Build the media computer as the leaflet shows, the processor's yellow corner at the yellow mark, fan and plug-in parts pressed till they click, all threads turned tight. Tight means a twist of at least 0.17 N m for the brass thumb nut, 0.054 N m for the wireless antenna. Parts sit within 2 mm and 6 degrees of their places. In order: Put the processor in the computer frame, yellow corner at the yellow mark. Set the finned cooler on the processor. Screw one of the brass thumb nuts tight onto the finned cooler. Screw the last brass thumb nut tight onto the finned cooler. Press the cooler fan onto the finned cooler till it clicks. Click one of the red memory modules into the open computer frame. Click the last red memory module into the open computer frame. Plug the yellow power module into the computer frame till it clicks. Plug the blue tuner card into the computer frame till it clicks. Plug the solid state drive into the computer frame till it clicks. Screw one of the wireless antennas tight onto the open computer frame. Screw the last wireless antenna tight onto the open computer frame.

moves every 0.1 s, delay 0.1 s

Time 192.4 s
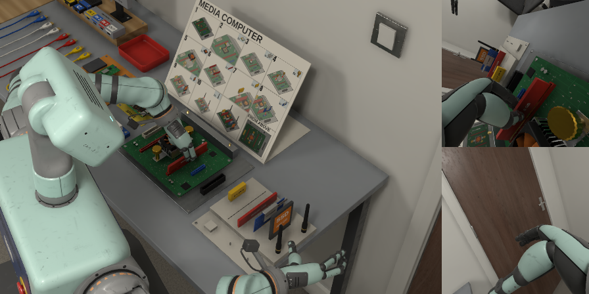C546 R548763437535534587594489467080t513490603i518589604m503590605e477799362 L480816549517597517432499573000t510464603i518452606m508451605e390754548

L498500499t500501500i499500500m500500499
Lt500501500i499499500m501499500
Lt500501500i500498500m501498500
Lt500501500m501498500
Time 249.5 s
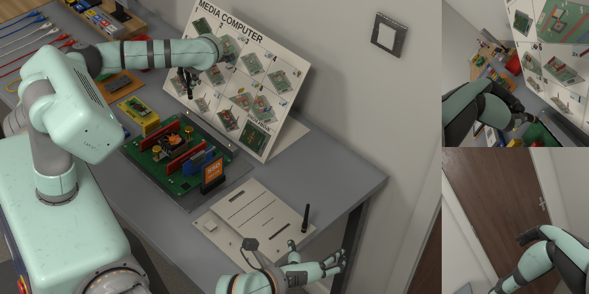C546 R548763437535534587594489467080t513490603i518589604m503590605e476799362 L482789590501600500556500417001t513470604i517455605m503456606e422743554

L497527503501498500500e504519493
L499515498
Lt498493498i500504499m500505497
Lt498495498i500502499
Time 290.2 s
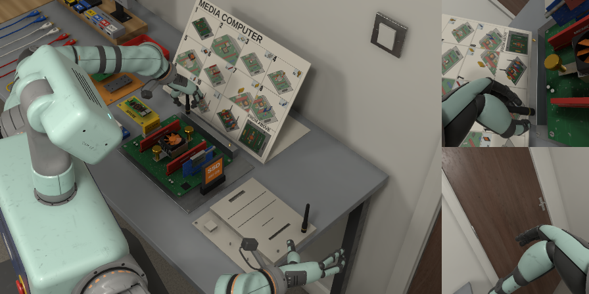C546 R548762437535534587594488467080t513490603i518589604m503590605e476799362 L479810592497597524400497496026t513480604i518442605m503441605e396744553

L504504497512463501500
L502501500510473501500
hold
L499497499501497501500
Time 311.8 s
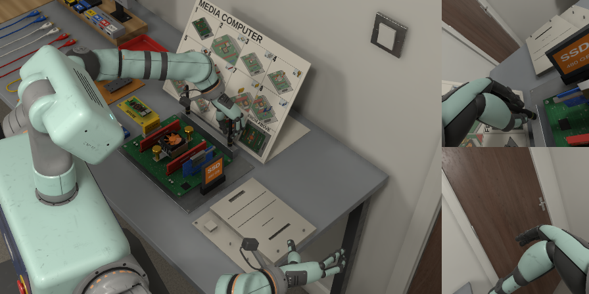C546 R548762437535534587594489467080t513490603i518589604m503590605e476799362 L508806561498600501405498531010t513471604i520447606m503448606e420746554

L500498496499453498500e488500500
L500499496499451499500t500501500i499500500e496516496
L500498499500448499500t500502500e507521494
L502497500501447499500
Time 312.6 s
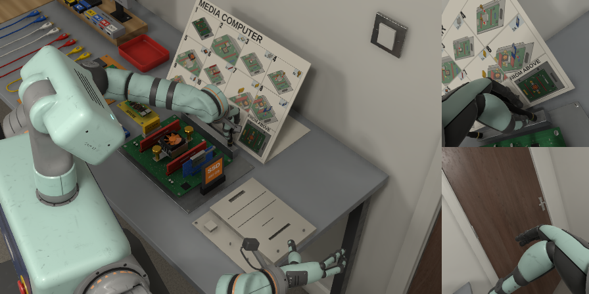C546 R548763437535535587594489467080t513490603i518589604m503590605e477799362 L509805560501600499467499406014t513474604i518447605m503447605e425754550

L501499499501449502500e545512479
L500499499501465502500t500496500i500504500m500504500
L499498498501485501500t500496500i500505500m500504500
Lt500496500i500505500m500504500
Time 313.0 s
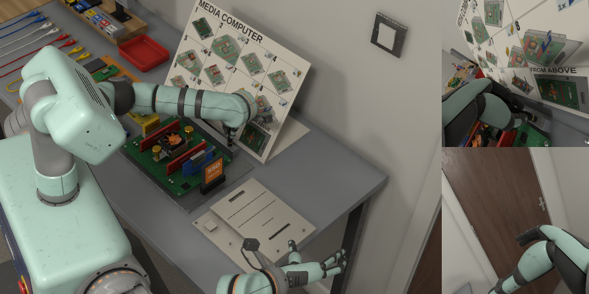C546 R549763437535534587594489467080t513490603i518589604m503590605e476799362 L510805560501600500525500403006t513470604i518451605m503451605e440759543

L499499499500499501500t500501500i499500500m500505500
L499499499t500497498i499504498m500500499
Lt500491497i499506497m500500499
L499499499500517500500t501487495i499509496m500501498
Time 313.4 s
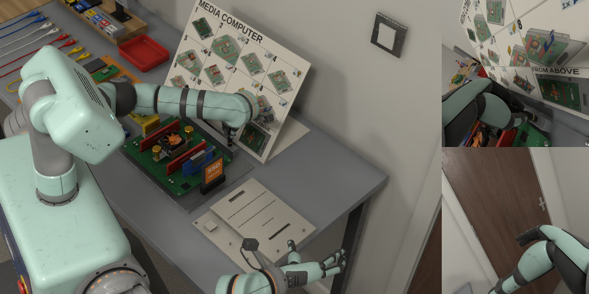C546 R548763437535534587594489467080t513490603i518589604m503590605e476799362 L510805560500600501529501404003t513469604i518452606m503454605e442759542

L498498499500539500500m500502499
L497498499500550500500t501490496m500503499
L497498499500553500500
L497498500500554500500t500491497i500509497
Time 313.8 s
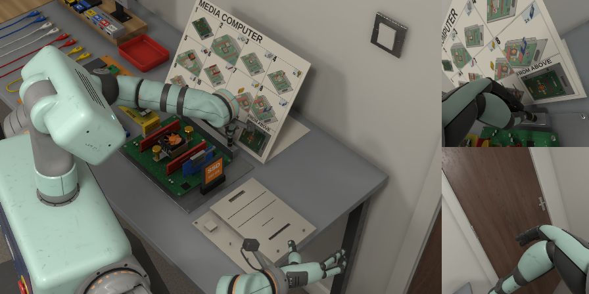C546 R548763437535534587594489467080t513490603i518589604m503590605e476799362 L510806560500600500472500404001t513467604i517452605m503454605e431757547

L498499500499554500500i500510497
L498499500499554500500e474475511
L497499500500554500500
L498498501500551500500
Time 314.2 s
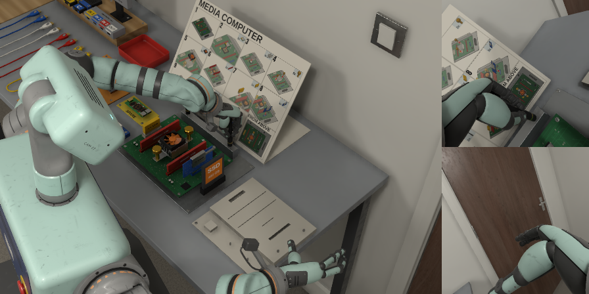C546 R548762437535534587594489467080t513490603i518589604m503590605e476799362 L509806560499600500411499455000t513466603i518453605m503454605e417748554

L498498502499549500500
L499498502499549500500t501491497
L500498502500551499500
L500498501499553499500
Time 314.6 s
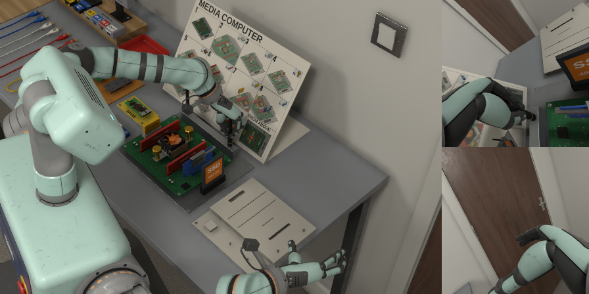C546 R548763437535534587594489467080t513490603i518589604m503590605e476799362 L508806560499600501404499528000t514466604i519453605m503453605e417743555

L500498501499554500500
L501498501500553500500
L501498500500553500500t500491497
L501498499500539500500t500493497i499507497
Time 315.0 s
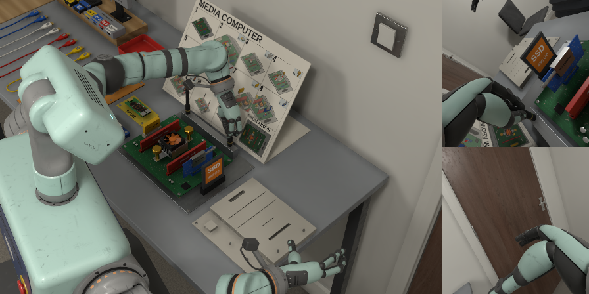C546 R548763437535535587594489467080t513490603i518589604m503590605e476799362 L509806561500600500454500589000t514465603i519453606m503453605e435748550

Lt499500499i499502498m501499499
L499498498500489501500t499506500i499496499m500495500
L498498499500465501500t499507501i499495500m500494501
L498498499500452500500t499507501i499495501m500494501
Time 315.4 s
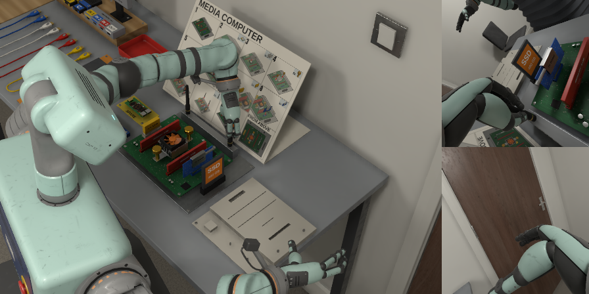C546 R549763437535534587594489467080t513490603i518589604m503590605e476799362 L509806561500600500462500592006t514469604i518450605m503451604e444748547

L499497498500448499500t499504501i500497501m501497501e445497515
L499497498500447499500
L499498498500447499500i500501500
L500498497500449499500i500501500
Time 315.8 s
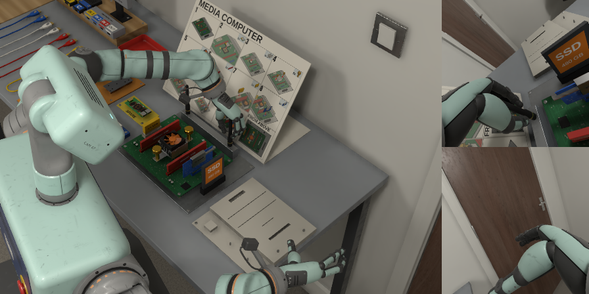C546 R548762437535534587594489467080t513490603i518589604m503590605e476799362 L508806561499600501408498538015t512474605i518446606m504447606e422746554

L500499496500453499500
L500499497500454499500e494508498
L501498499500451499500
L501497500500447499500
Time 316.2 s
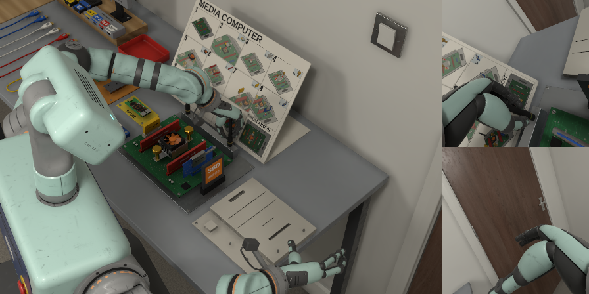C546 R548763437535534587594489467080t513490603i518589604m503590605e477799362 L508806560499600500406499467015t512475605i518447606m504447606e415743555

L501497500501446499500
L501498500501447500500
L502498500501447500500
L501498500501447501500t500494500i500506500m499505500
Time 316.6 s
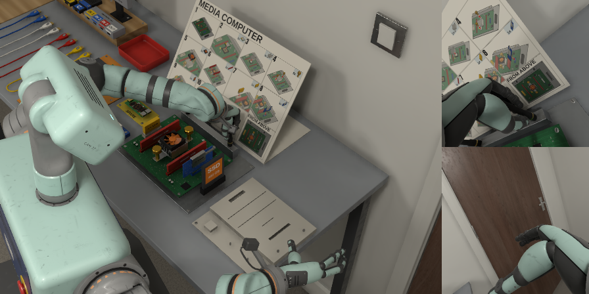C546 R548763437535535587594489467080t513490603i518589604m503590605e477799362 L509806560501600499458499409015t512475605i518447606m504447606e423752551

L500498499501447501500m499506500
L500498499501455501500t500494500i500507500m500506500
L500498499501476502500t500494499i500502499m500506499
L499498498500492502500t500498499i500503499
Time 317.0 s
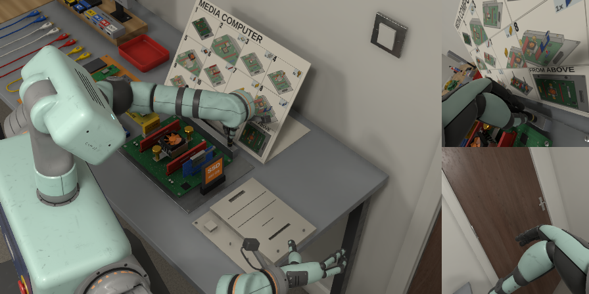C546 R549763437535535587594489467080t513490603i518589604m503590605e476799362 L510805560501600500525500403005t512469605i518452606m503452606e439759543

Lt501494498i499506498m500502499
L498499499500500500500t501490496i499510497m501502498
Lt502487496i499512496m501503498
Li499511496
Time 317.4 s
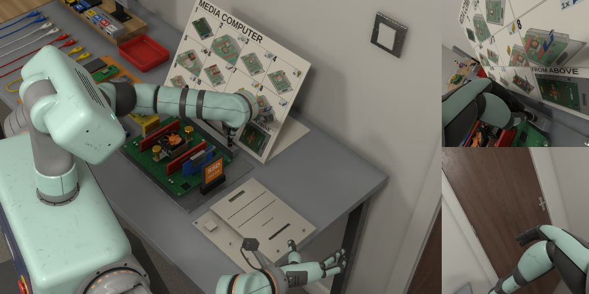C546 R548763437535534587594489467080t513490603i518589604m503590605e476799362 L510806560501600500529500404002t512468604i518453606m503454605e441759542

L499498499500508501500t501489497i499509497
L498498499500528500500t501491497i499508497
L498499499500544500500t501492497m500502499e465488518
L498499499500551500500t501491496i499509496
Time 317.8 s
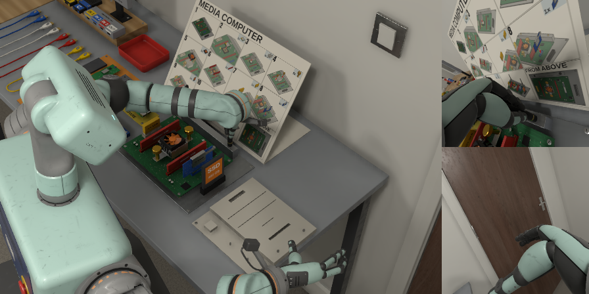C546 R549763437535534587594489467080t513490603i518589604m503590605e476799362 L510805560500600500510500400001t513468605i518453606m504454605e437759545

L497499499500553500500t501489496i499510496m500503498
L498499499500554500500t501488496
L498498500499554500500
L498498500499554500500t501489496m500504499
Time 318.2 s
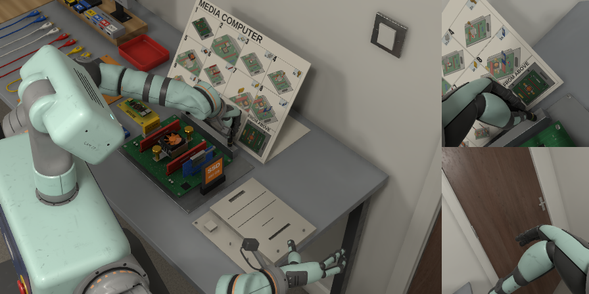C546 R548763437535534587594489467080t513490603i518589604m503590605e476799362 L509806560499600500429500430000t513467604i519454606m503454605e421751552

L498499500500553500500
L498498501500550500500
L499498502500548500500
L500498502500550500500
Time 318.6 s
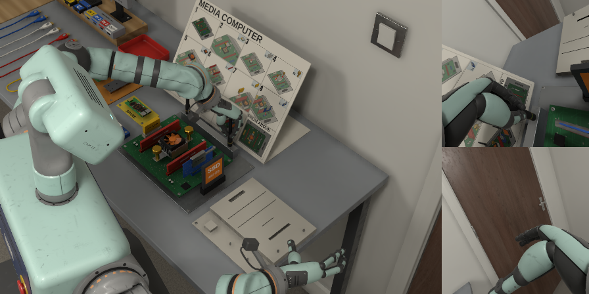C546 R548763437535534587594489467080t513490603i518589604m503590605e476799362 L508806560499600501400499491000t513465604i519454606m503454605e415743555

L500498501499552499500
L501498501499553499500
L501498501499554500500
L501498500500554500500
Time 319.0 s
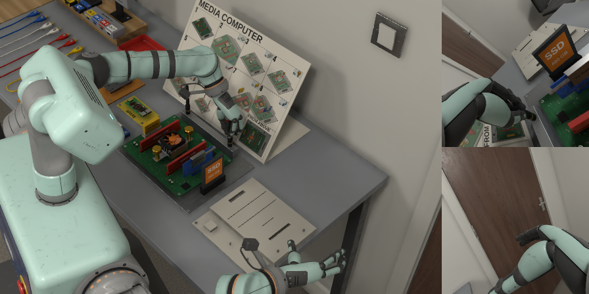C546 R548763437535535587594489467080t513490603i518589604m503590605e476799362 L509806561500600501430500571000t514465604i519454606m503454605e426748552

L501498499500548500500
L500497498500528501500t500495498i498505498m501501499
L500497498500503501500t499503500i498498499m500496500
L499498499501476500500t499508501i499494500m500493500
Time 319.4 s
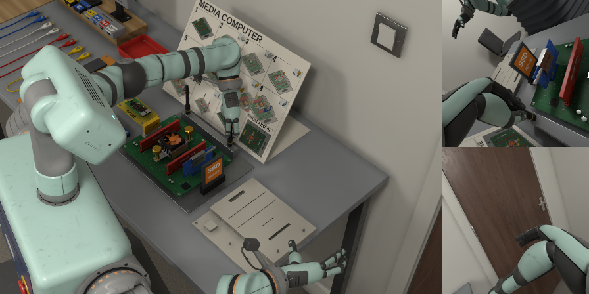C546 R549763437535535587594489467080t513490603i518589604m503590605e476799362 L509806561500600500476500597000t514466604i519453606m503454605e448747545

L498498499501457500500t498508500i499494499m500493500
L498498498500449500500m500495500e443499517
L499498498499447499500t499502500i499497500m500498500
L500498498500447499500i500499500
